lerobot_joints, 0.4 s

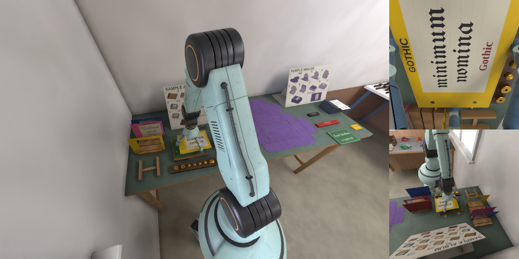R joints 21 29 121 6 25 -147, 377 -146 65, -1 1 -100, -51 86 2, 142, tips 0 -89 142, 77 45 142, -76 44 143. Torso joints 302. Base. Head -43 50. Camera 27 156 731, 47 -45 -76, -69 -73 0
{"j1.pos": 20.6, "j2.pos": 29.3, "j3.pos": 120.7, "j4.pos": 5.9, "j5.pos": 25.4, "j6.pos": -146.5, "grip.pos": 100, "thumb_x.pos": 0.0, "thumb_y.pos": -88.7, "thumb_z.pos": 142.5, "index_x.pos": 77.2, "index_y.pos": 44.7, "index_z.pos": 141.7, "middle_x.pos": -76.3, "middle_y.pos": 43.6, "middle_z.pos": 142.6, "t1.pos": 302.0, "forward.pos": 0.0, "left.pos": 0.0, "turn_left.pos": 0.0, "pan.pos": -43.4, "tilt.pos": 49.6}

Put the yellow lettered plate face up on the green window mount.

{"j1.pos": 16.3, "j2.pos": 29.5, "j3.pos": 120.3, "j4.pos": 4.0, "j5.pos": 24.5, "j6.pos": -141.0, "grip.pos": 100, "thumb_x.pos": 1.0, "thumb_y.pos": -85.5, "thumb_z.pos": 144.0, "index_x.pos": 74.0, "index_y.pos": 41.6, "index_z.pos": 143.6, "middle_x.pos": -75.6, "middle_y.pos": 42.9, "middle_z.pos": 142.6, "t1.pos": 302.0, "forward.pos": 0.0, "left.pos": 0.0, "turn_left.pos": 0.0, "pan.pos": -43.3, "tilt.pos": 49.5}
